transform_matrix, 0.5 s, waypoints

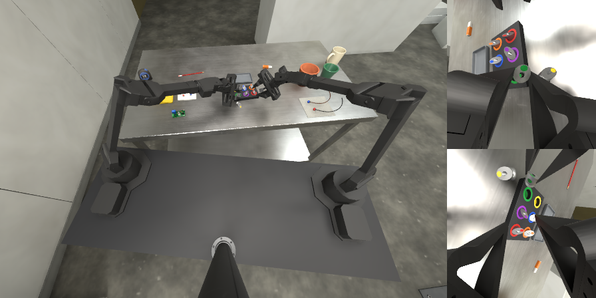R 517 -108 94, 42 54 -73, 33 65 68, 40. L 508 -14 68, 53 -48 -70, -76 11 -65, 21. Camera -142 6 638, 48 4 -88, 9 -100 0
right matrix: -0.845 0.332 0.420 0.517 0.527 0.654 0.543 -0.108 -0.095 0.680 -0.727 0.094; gripper: 0.040
left matrix: -0.384 -0.756 0.530 0.508 -0.871 0.106 -0.479 -0.014 0.306 -0.645 -0.700 0.068; gripper: 0.021

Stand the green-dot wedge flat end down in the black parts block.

right matrix: -0.812 -0.325 0.485 0.485 -0.020 0.846 0.533 -0.105 -0.583 0.423 -0.694 0.087
left matrix: 0.181 -0.895 0.407 0.548 -0.696 -0.409 -0.590 -0.011 0.695 -0.176 -0.697 0.065; gripper: 0.011
